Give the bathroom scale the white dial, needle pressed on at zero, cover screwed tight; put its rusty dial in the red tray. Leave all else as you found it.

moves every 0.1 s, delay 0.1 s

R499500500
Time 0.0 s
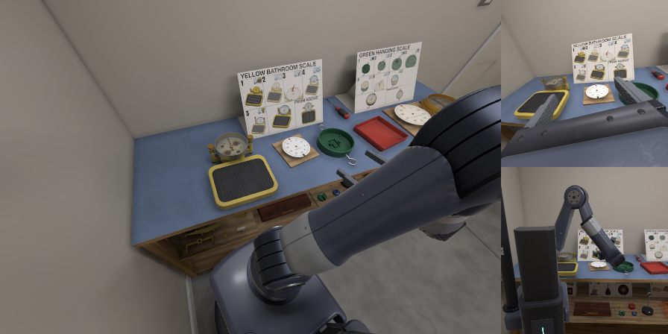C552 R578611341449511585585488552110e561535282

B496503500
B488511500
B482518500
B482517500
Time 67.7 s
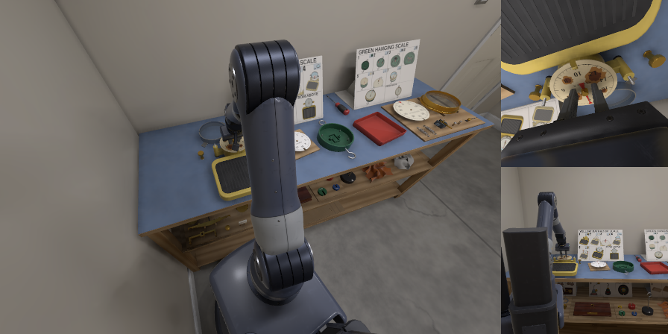C552 R480650401487591539405501468028e505537320

hold
R500499500500500500472
hold
hold
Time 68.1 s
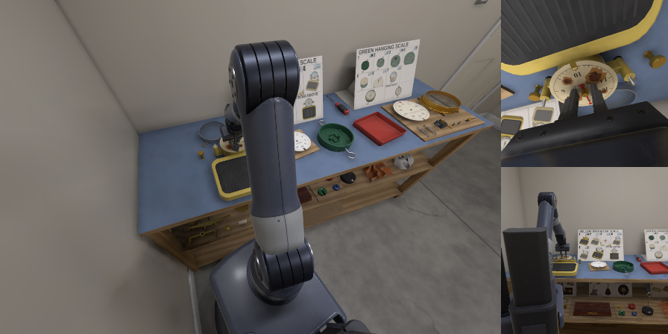C552 R480650401487591539405501468016e505538320

hold
hold
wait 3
R500496499
R500493499
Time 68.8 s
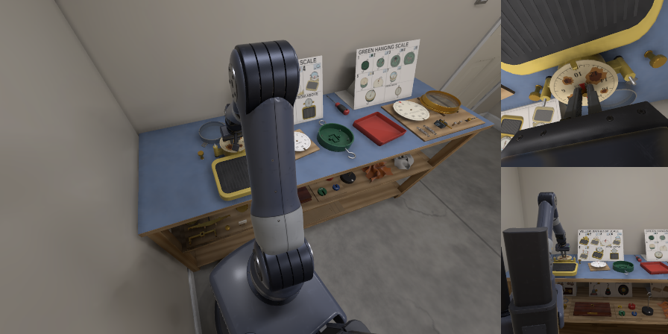C552 R480650401487591539405501468013e505538320

R500490499
R500491500
hold
hold
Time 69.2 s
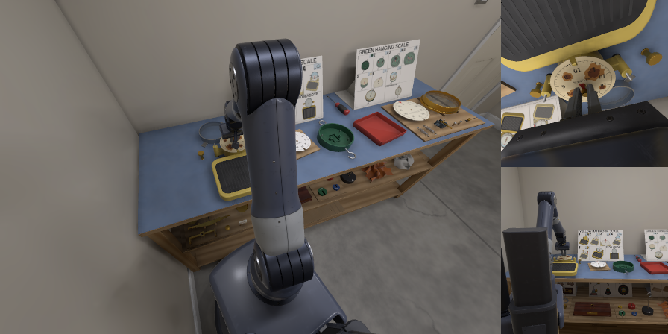C552 R480646401487591539405501468013e505536318

hold
hold
R500491498
R497484497
R490485492502501501500
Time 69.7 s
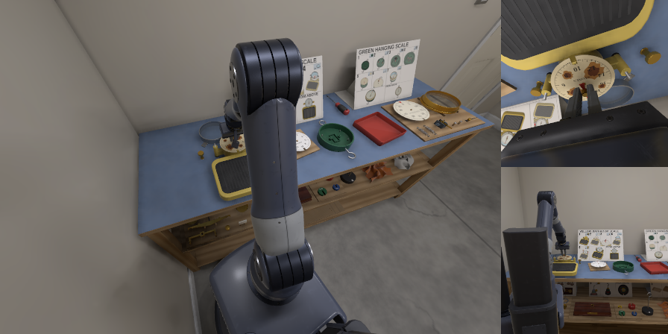C552 R480645401487591539405501468013e505536317

R482492487504503501500
R472499480505504501500
R464503474504503502500
R462509471
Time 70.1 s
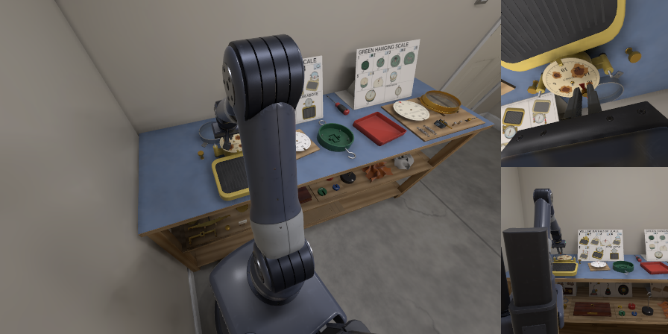C552 R470642394488589545404501472013e501533309

R462513471500499500500
R461516470498498499500
R463518471496497499500
R465518472496497500500
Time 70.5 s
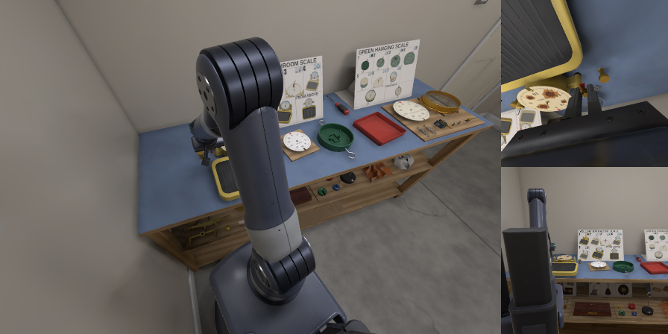C552 R453648381488589544404501470013e493534308

R469518476497498500500
R479523483498498500500
R489527490
R496525495
